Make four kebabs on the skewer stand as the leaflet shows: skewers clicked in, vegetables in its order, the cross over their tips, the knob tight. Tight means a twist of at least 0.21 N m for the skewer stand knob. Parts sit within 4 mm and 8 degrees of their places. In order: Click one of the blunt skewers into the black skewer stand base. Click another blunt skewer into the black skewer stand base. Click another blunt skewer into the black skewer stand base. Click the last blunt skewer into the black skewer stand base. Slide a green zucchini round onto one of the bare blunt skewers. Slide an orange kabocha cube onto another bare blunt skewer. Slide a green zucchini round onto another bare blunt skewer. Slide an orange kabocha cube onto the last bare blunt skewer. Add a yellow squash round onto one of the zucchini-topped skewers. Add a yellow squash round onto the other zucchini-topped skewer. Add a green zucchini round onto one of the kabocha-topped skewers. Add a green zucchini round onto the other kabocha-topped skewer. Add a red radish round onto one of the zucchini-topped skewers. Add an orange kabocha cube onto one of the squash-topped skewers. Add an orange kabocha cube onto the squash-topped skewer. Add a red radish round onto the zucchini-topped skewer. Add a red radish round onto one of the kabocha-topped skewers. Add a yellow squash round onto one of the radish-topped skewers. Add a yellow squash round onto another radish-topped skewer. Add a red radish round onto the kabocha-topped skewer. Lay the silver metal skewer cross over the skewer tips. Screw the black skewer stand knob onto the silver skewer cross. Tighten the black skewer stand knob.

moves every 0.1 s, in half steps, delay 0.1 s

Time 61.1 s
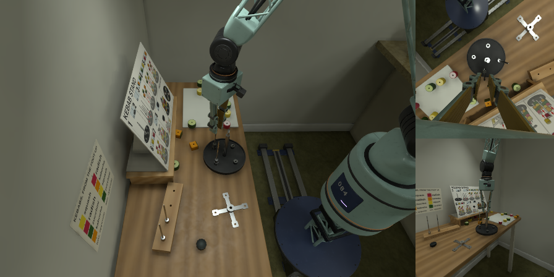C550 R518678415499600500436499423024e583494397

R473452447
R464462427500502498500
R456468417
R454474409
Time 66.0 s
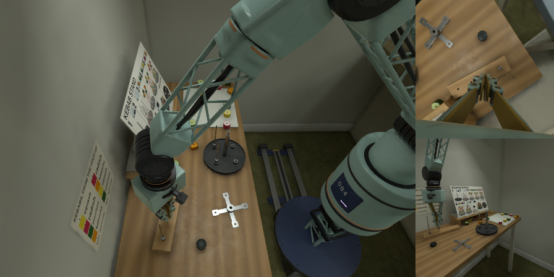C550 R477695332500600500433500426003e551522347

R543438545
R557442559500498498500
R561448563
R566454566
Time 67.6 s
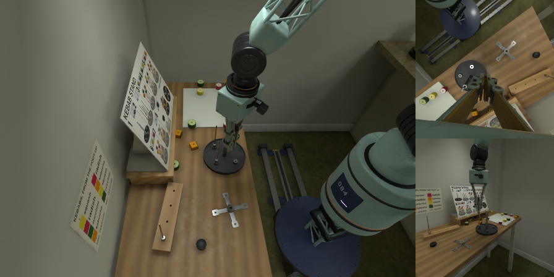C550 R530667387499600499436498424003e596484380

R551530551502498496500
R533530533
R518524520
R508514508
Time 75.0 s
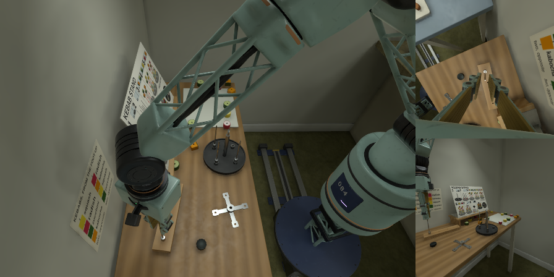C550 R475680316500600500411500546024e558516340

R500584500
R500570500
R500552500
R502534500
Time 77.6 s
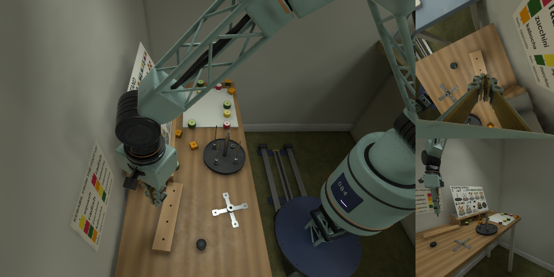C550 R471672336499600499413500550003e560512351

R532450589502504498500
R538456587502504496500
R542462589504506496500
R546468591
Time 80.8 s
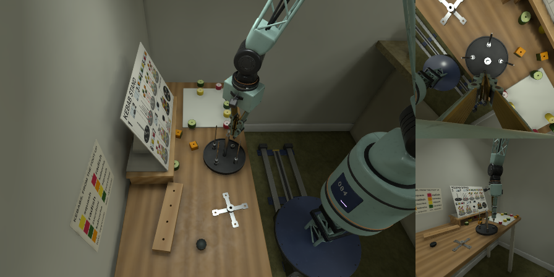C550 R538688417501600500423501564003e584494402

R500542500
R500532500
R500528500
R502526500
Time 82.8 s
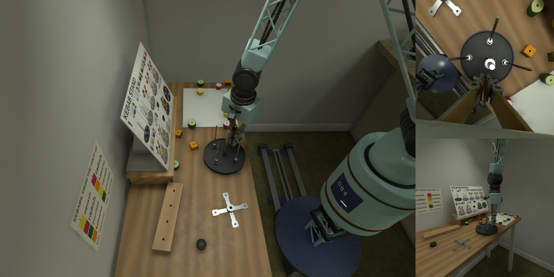C550 R538701417500600501423500564005e572504406

hold
hold
hold
hold
hold
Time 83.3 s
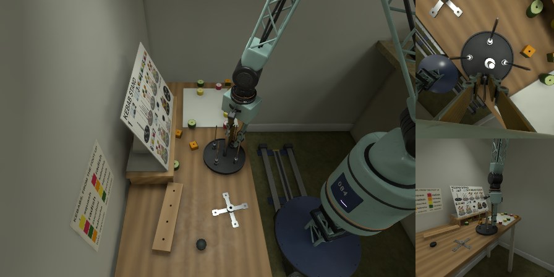C550 R538701417500600500423500564024e572504406

R500486500
R500468500
R500442500
R500424500
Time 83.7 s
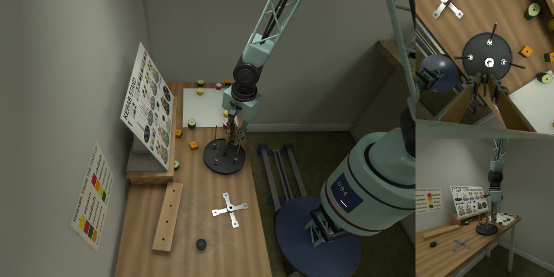C550 R538696417500600500423500564024e575501405

R500408500
R500400500
R494408502500502498500
R488424508500506498500
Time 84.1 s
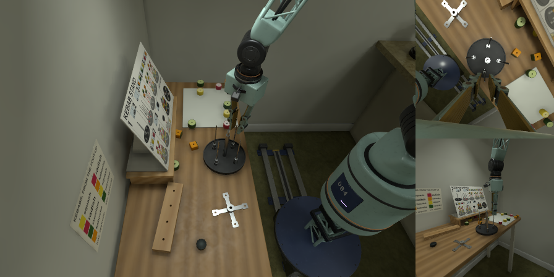C550 R538676417499600500423499564024e590490400

R470450521500508498500
R455472533498508498500
R433498546498510498500
R421518556500512500529
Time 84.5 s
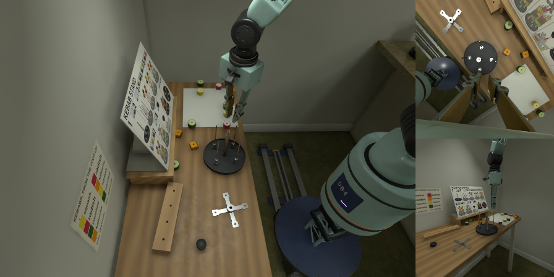C550 R531667422500600500427500568024e597486399

R415538558500514500500
R419546556502514500500
R419552556502514502500
R423556554502514504500
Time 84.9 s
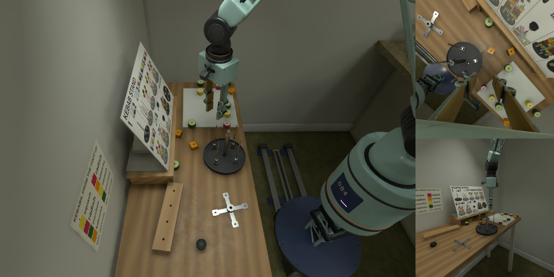C550 R514674434502600499434502575053e583496407

R425562554502514504500
R427566552504514504500
R437566543504512504500
R451560535504510506500
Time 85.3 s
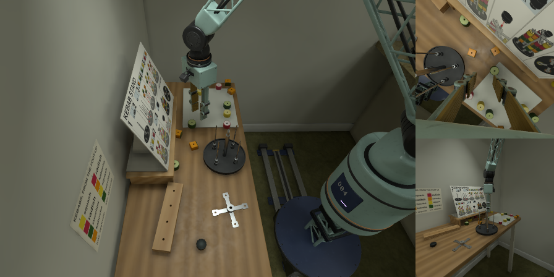C550 R498687445503600499442503581053e568510415

R467546525502508506500
R480532514
R490516506
hold
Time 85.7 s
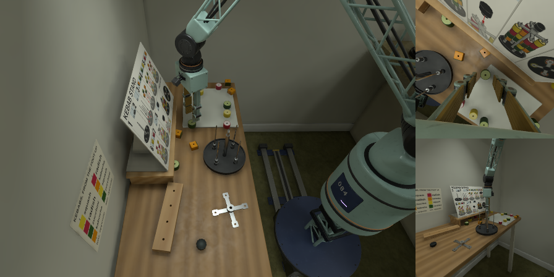C550 R492695449502600499445502584053e561520420

hold
R500500500502502502500
hold
hold
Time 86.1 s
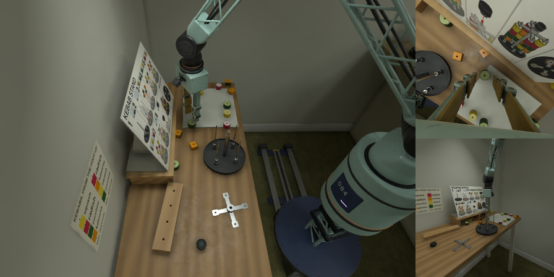C550 R492696449500600500446500584053e560520420

R500514500
R500530500
R500550502
R500556502
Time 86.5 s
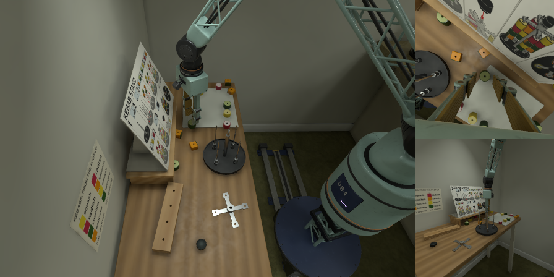C550 R492700449500600500446500584053e559521420

R500550500
R500534500
R502516500
hold
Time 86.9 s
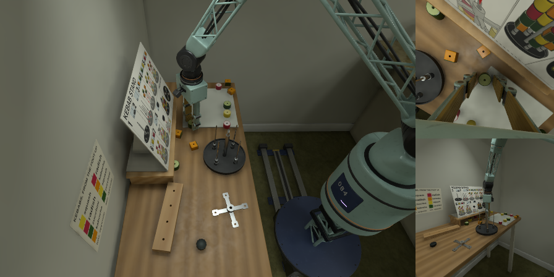C550 R492709449501600500446500584053e554528423

hold
R500498500500500502460
R498500500500500500460
R500500500500500500460
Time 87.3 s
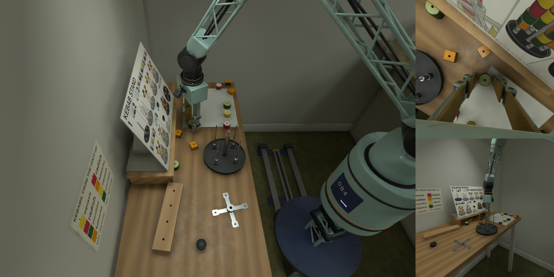C550 R492709449500600500446500584051e554528423

R500502500500500500460
R500502500500500500490
R500500500500500500490
R500500500500500500490
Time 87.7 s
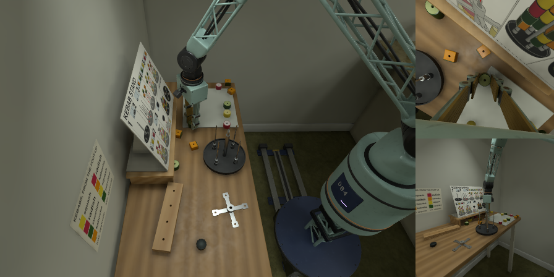C550 R492709449500600500446500584036e554528423

R500500500500500500490
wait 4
R500486500
R500466498500498500500
R506440492500494500500
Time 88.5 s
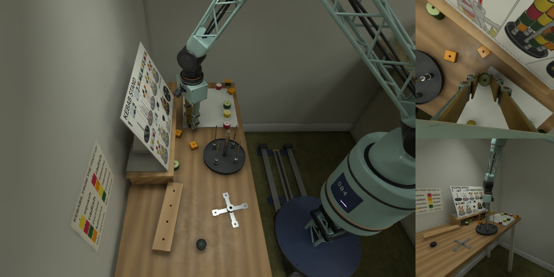C550 R492707449500600500446500584036e555527423

R512422482500492500500
R519410464500490498500
R525410447500488498500
R530418435500488496500
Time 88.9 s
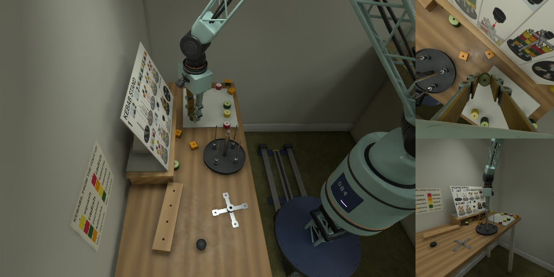C550 R495690444498600501441498580036e563516417

R536424427498488496500
R538430421498488496500
R542436419496488496500
R544444415496488496500
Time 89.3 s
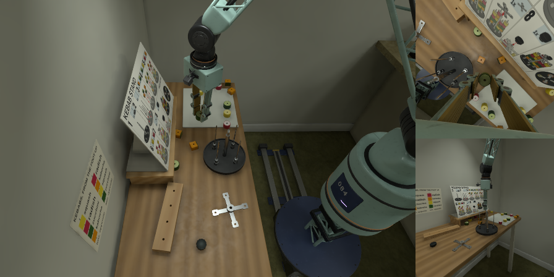C550 R502675428498600502434498575036e575501405

R544450411496488496500
R546460405498488496500
R548472405498488496500
R546492413496488496500
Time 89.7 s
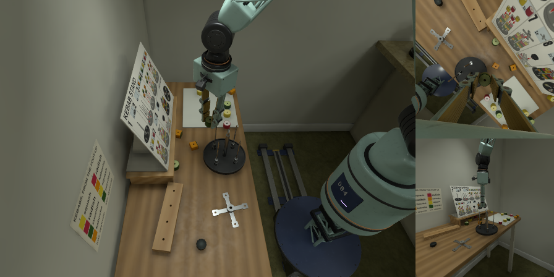C550 R512665409499600502428498569036e587491393

R538508425496490496500
R525520447496494496500
R515522470496496498500
R506516488
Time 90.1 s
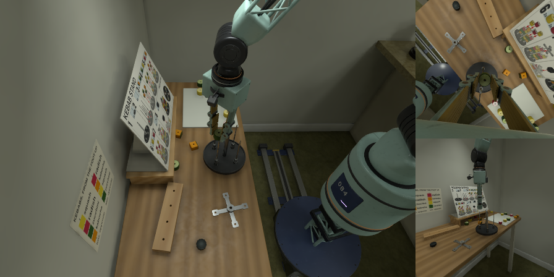C550 R519666396500600502423499564036e590487384

hold
R500500500
hold
R500502500
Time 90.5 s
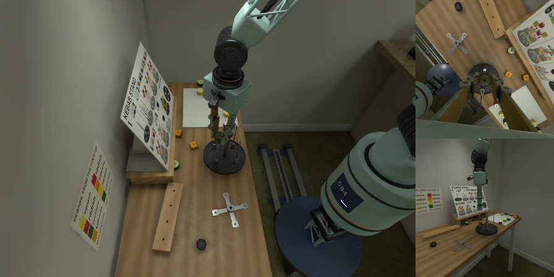C550 R520668395500600500423500564036e589488385

R500512500
R500522500
R500530500
R500534500
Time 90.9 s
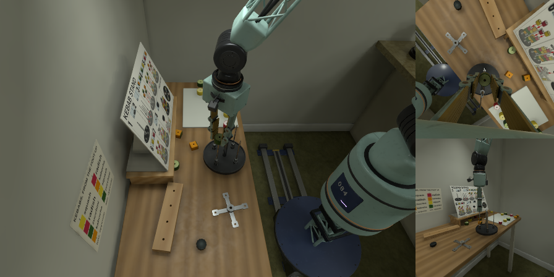C550 R520671395500600500423500564036e588489385

R500550500
R500564500
R500578500
R500580500
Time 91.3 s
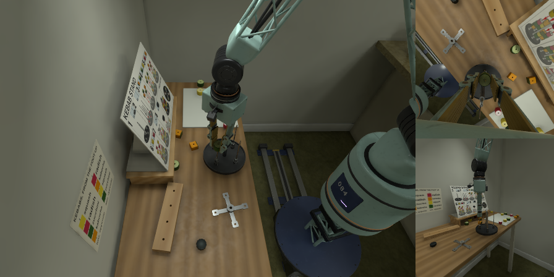C550 R520680395500600500423500564036e580495386

R500574500
R500562500
R502544500
R502528500500500500517
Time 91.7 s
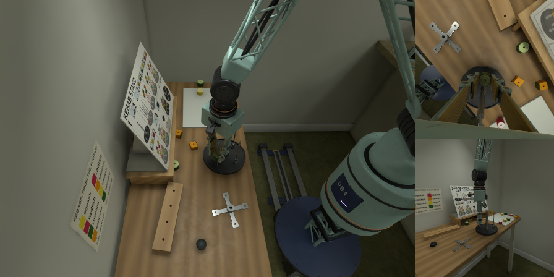C550 R520696395500600500423500564036e568504388

R500512500
hold
hold
R502500500
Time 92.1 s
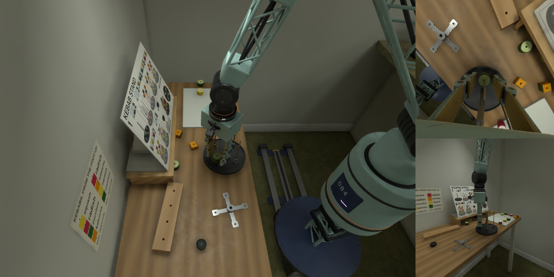C550 R520700395500600500423500564053e565507388

hold
hold
hold
R500484500
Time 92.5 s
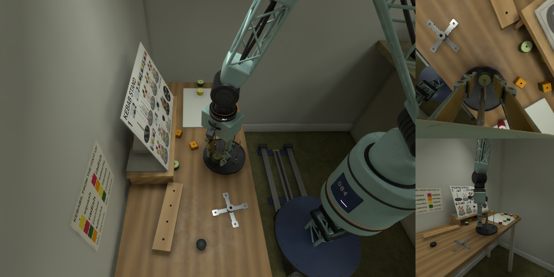C550 R520700395500600500423500564053e565507388

R498470498
R492462492500502500500
R478466485500506500500
R455470471500512500500
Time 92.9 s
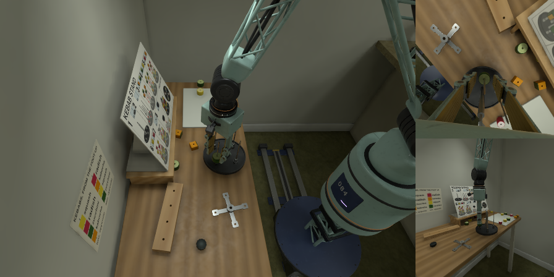C550 R519694394500600500424500565053e569503387

R433470466500518500495
R418480480500520498500
R412490502500520500500
R417504532498520502500
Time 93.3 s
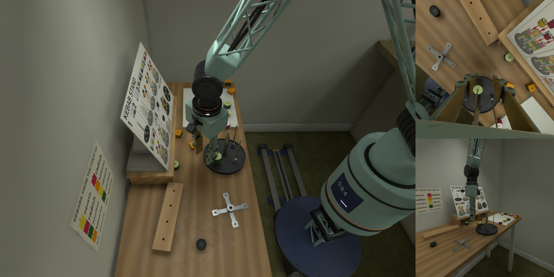C550 R504688389501600501433500574048e568504382

R431516558498522502500
R452526583500522502500
R476534595500524504500
R502534594500522504500
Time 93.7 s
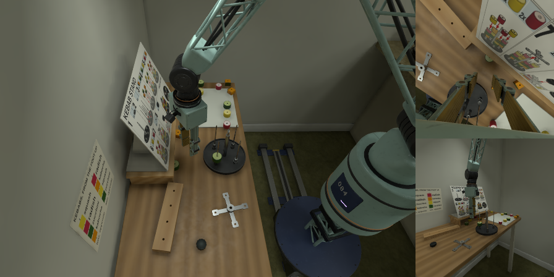C550 R491692402502600500445501584048e560511389

R518530586502520504500
R523522561502514504500
R521514538502510502500
R512506518
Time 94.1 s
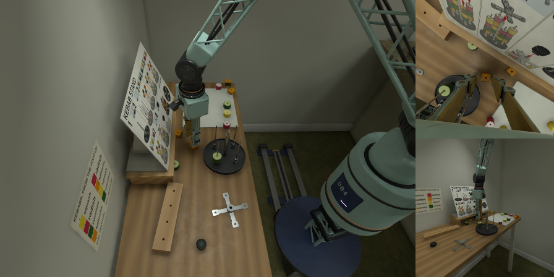C550 R494698417500600498457502590048e558515401

R504502506
hold
hold
R500514500502500500500
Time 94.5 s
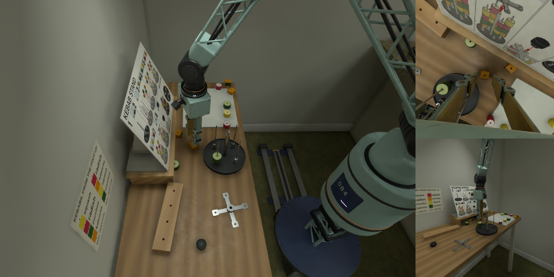C550 R495698419500600499458501591048e559515402

R500530500
R500550500
R500556500
R502550500
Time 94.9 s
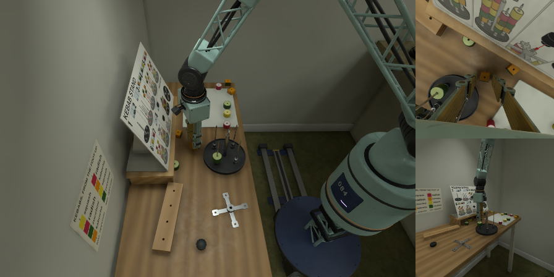C550 R495705419501600500458500591048e555519403

R500536500
R502516500
R500506500
hold
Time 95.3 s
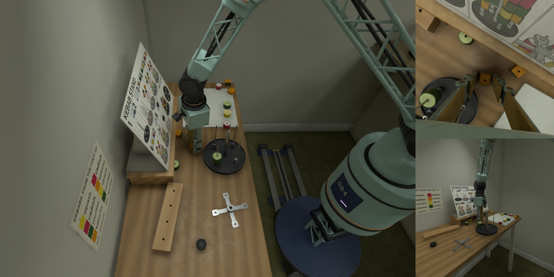C550 R495712418501600500458500591048e551524404

R500498500500500502460
R500500500500500500460
R500500500500500500460
R498502500500500500460
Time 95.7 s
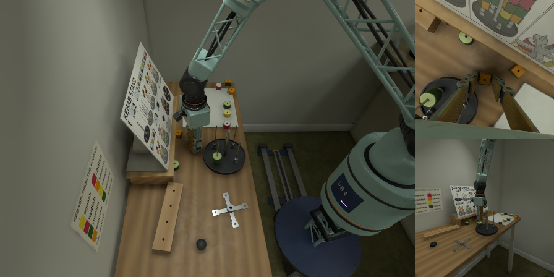C550 R495712419500600500458500591044e551524404

R500500500500500500468
hold
hold
hold
R500486500
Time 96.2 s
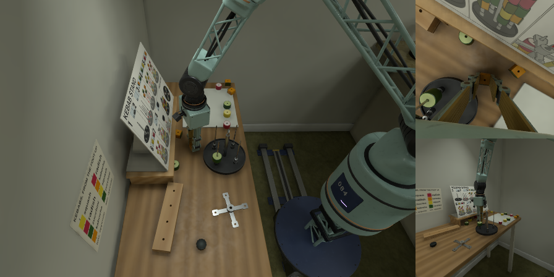C550 R495712418500600500458500591030e551524404

R500466500500502500500
R504440498500514500500
R506424498500526500500
R514408494500532498500
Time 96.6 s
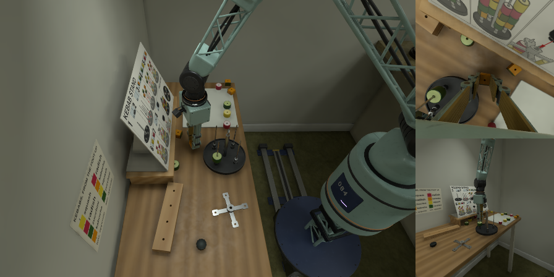C550 R495707418500600500459500591030e555519403

R520400490500536498500
R528400485500538498500
R536404483498538496500
R546410479498538496500
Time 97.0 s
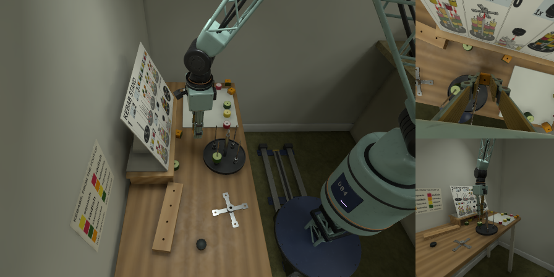C550 R500685416498600501487499599030e569505399

R553414473498538496500
R563420469498538496500
R567430466498538496500
R577442462498538496500
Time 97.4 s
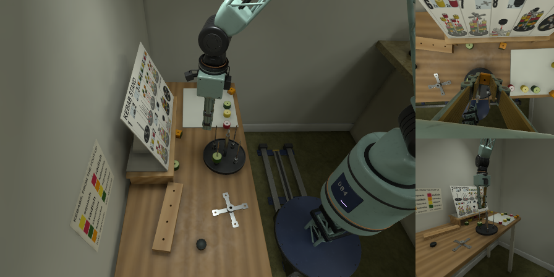C550 R511666411498600501515500599030e586491393

R585456458498538496500
R589480456498538496500
R589506456498538494500
R571536462498534494500
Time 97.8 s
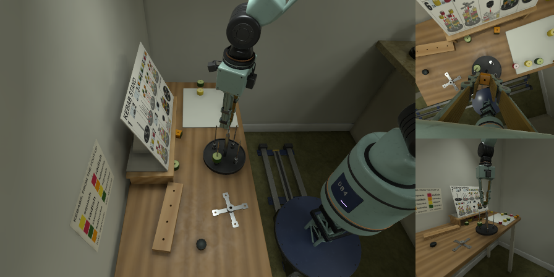C550 R528657403498600501542500591030e603481387

R553552473498530496500
R530550485498522496500
R516534494498514498500
R506516498
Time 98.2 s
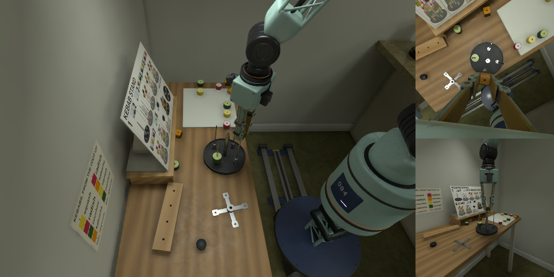C550 R539665397499600501560500580030e602481385

hold
hold
hold
R500512500
